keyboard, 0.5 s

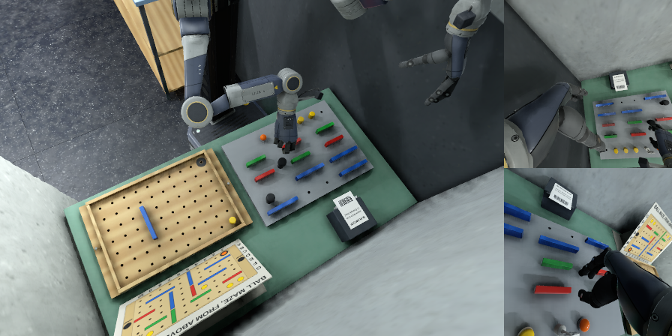R 202 934 484, -1 100 1, 9 1 -100, 30, tips 14 24 124, 24 69 125, 6 69 125, -10 40 66, -22 39 59. L 472 571 483, -41 91 5, -68 -34 65, 96, tips 15 12 123, 21 -106 124, 4 -106 125, -13 -107 122, -28 -104 102. Base. Camera 1035, 8 92 38, 100 -8 0

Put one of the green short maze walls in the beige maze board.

R> d105 f5 w64 q14
